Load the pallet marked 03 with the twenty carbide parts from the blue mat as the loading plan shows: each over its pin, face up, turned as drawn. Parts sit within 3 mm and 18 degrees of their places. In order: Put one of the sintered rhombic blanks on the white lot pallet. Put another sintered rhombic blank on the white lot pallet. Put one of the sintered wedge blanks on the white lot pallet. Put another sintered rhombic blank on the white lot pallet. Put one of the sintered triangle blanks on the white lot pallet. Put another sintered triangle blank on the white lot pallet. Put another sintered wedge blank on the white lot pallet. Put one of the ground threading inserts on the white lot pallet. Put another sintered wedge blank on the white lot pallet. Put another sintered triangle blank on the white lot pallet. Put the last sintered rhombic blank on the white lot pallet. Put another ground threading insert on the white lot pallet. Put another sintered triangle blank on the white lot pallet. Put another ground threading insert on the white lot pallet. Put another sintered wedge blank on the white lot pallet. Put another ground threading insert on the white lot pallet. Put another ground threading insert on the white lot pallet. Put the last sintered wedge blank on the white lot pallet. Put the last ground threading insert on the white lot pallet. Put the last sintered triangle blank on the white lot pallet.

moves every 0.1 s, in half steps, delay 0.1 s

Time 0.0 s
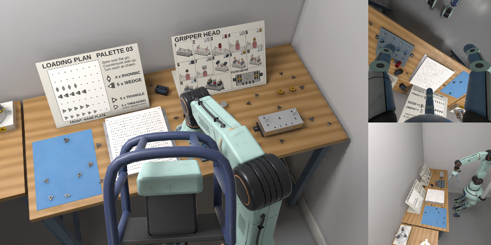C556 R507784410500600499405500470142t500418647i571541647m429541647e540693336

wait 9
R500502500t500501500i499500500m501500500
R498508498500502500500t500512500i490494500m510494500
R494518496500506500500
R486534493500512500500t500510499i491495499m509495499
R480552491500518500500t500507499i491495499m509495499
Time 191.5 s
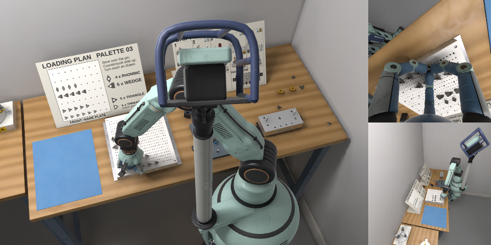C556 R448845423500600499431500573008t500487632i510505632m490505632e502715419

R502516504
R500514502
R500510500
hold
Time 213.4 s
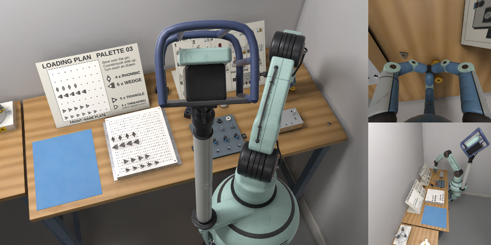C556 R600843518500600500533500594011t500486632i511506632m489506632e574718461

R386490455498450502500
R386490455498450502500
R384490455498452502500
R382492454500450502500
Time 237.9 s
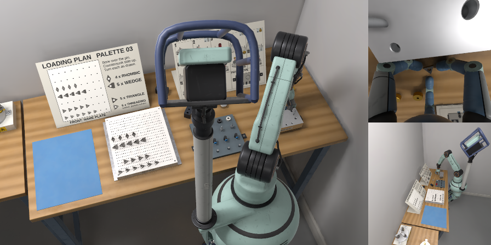C556 R605856504499600499407500538031t500476632i520511632m479512632e581721463

R500506500i496498500m504498500
Rt500504500i496498500m504498500
Ri496498500m504498500
R500506498t500503500i496498500
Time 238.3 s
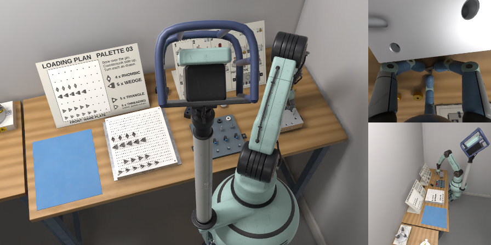C556 R605856504499600499407500538021t500481632i516509632m484510632e581721463

Rt500503501i496498501m504498501
Rt500503501i496498501m503498501
Rt500503501i497498501m504498501
Rt500504500i496497500m504498500
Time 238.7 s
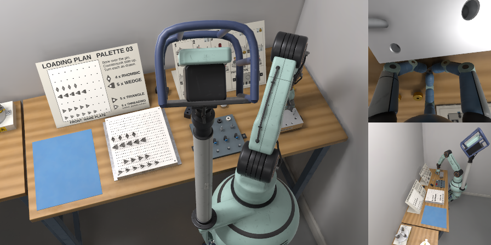C556 R605856504500600499407500538011t500486632i511507632m488507632e581721463

Rt500500499i499499499m501499499
Rt500501498i497498497m503498497
Rt500502498i496498497
Rt500502499i497498498
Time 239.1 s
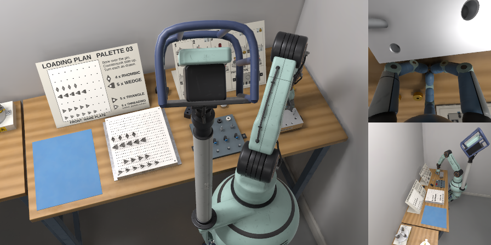C556 R605856504499600499407500538009t500487631i510506631m489506631e581721463

hold
hold
R500502500
R500498500
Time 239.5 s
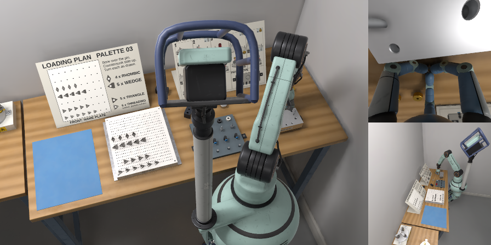C556 R605856504499600499407500538008t500487631i510505631m489506631e581721463

hold
R500496500
R500488500i497499498
R498478498t500503499i496498498m504497498
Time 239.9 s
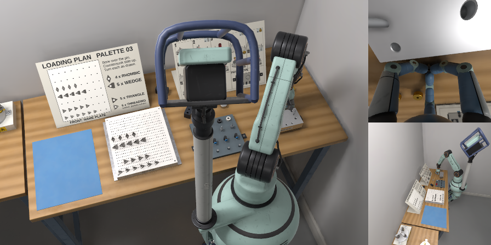C556 R605855504499600499407500538008t500487631i509505631m490506631e581721462

R492458496i495498497
R480442493t500504498m505497497
R449434480500502500500
R415438466500506500500
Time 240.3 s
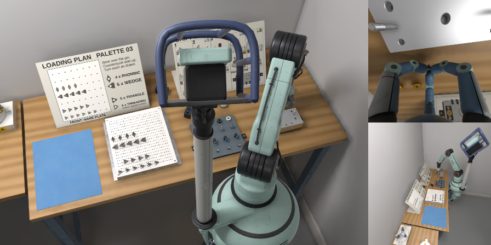C556 R601845502500600499407500538007t500487632i509505631m490506632e578715457

R392458457500508500500
R382478452500508500500i495497497
R382492450498506502500
R380498450498506502500
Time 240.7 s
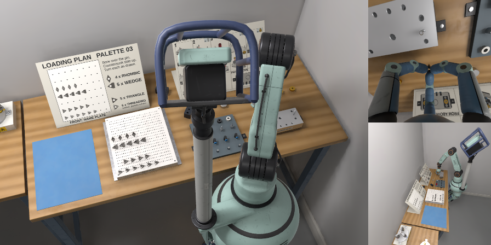C556 R578837492501600500410501543007t500487632i509505632m490506632e565705445

R378500450500508502500
R376500450500508502500
R378500450498508504500
R378500450498508504500
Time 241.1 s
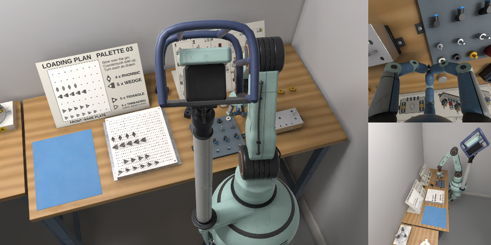C556 R549837480501600500413501549007t500487632i509505632m490506632e553700435

R376500450500508502500
R376500448500508502500
R376500448498508504500
R378500450498508504500
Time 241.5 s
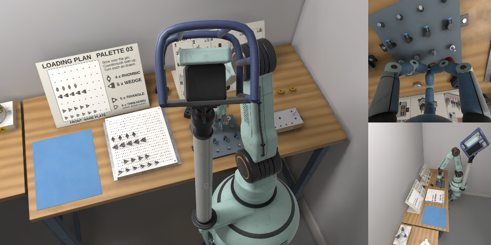C556 R526837470501600500415501553007t500487632i509505632m490506632e546699431

R376500450498506504500
R376500448498506504500
R376500448498508504500
R376502448500508502500
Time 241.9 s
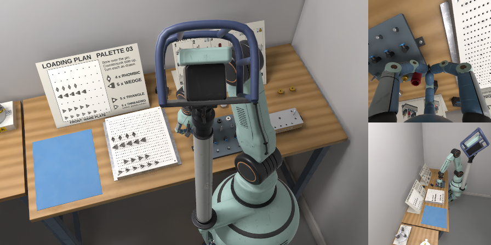C556 R500836459501600500418501558007t500487632i509505632m490506632e537700429

R376502448500508502500
R376500448498508504500
R378500448498508504500
R378502448498508502500
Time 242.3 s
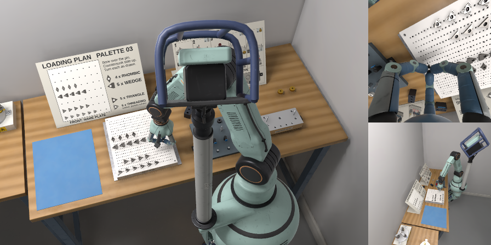C556 R474836447500600500422500563007t500487632i509505632m490506632e524704427

R378502448498508502500
R378504450498508502500
R378510450498508502500
R386518451500506502500
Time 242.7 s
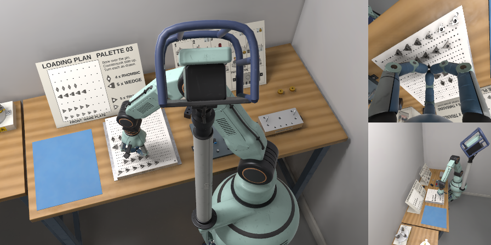C556 R448837436501600500426501567007t500487632i509505632m490506632e509711424

R414530462500504502500
R445536475500504502500
R472532491
R490522498m504496497
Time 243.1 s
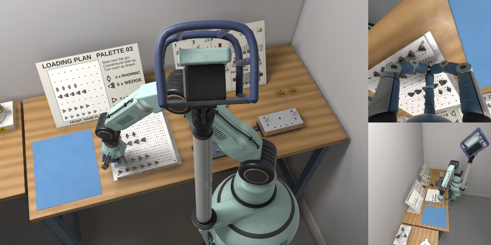C556 R431843429501600500429501570007t500487632i509505632m490506632e494722421

R500512500
R500506500
R500504500
hold
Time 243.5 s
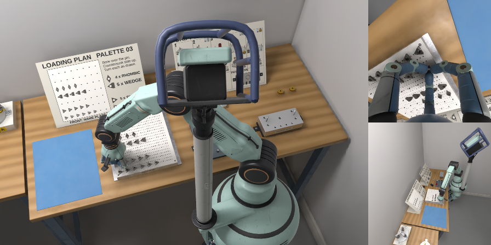C556 R431845429500600500428500570007t500487632i509505632m489505632e494723421

hold
hold
R500506500
R500512500
R500514502
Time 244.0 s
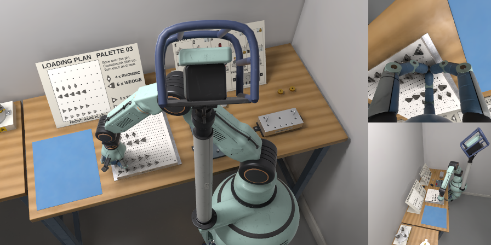C556 R431846429500600500428500570007t500487632i509505632m489505632e493723421

R500514502
R500510500
hold
hold
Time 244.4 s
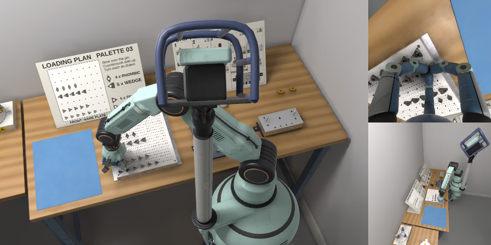C556 R431848429500600500428500570007t500487632i509505632m489505632e492725421

Rt500502499i498498499m503499499
Rt500499500i499500500m501500500
Rt500498500i502501500m498501500
Rt500495500i504502500m496502500
Rt500490500i511506500m490506500
Rt500492501m492505501
Ri507504501
hold
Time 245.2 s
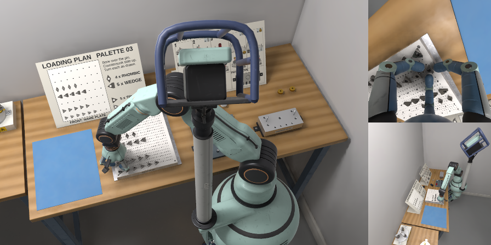C556 R431849429500600500428500570027t500478632i518510632m481510632e492725421

Rm499501500
hold
R500498500
R500496500
R500492500
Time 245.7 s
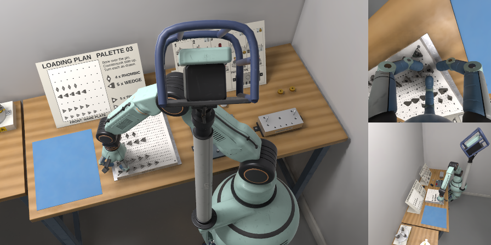C556 R431848429500600500428500570030t500477633i520511633m480511632e492725421

R500484500
R506472502500510500500
R516460505498528500500
R528450507498548500500
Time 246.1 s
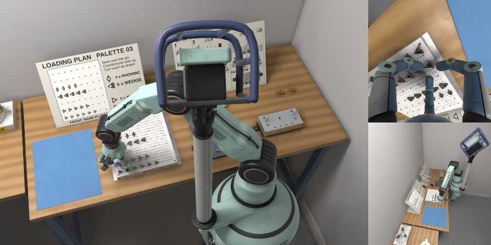C556 R433842429500600499436500576030t500477633i520511633m480511632e496721421

R540440510500568500500
R545436512500582500500
R547436514498586498500
R547440514498586498500
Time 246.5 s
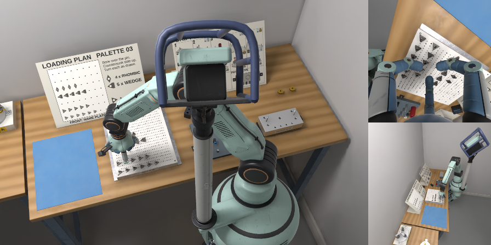C556 R441831432499600500480500598030t500477633i520511633m480511632e505713421

R549440514498588498500
R545446512500578498500
R536456510500562498500
R522472505500542498500
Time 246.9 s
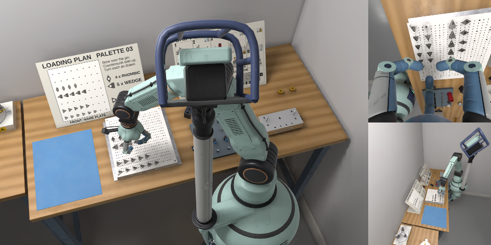C556 R451818435499600500540501592030t500477633i520511633m480511632e518705420

R512484503500524498500
R506492502500512500500
R504496502500506500500
hold
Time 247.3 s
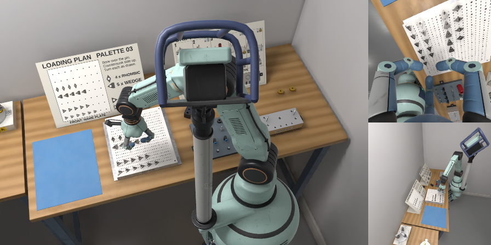C556 R454815435499600500556501583030t500477633i520511633m480511632e523702419

hold
hold
hold
hold
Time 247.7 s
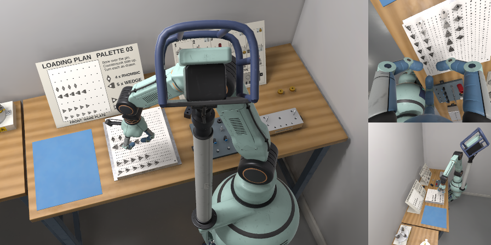C556 R454815435500600500556501583030t500477633i520511633m480511632e523702419

hold
hold
hold
hold
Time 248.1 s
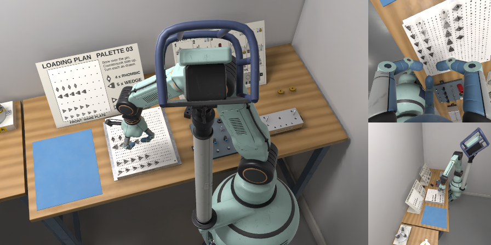C556 R454815435500600500556500583030t500477633i520511633m480511632e523702419

done
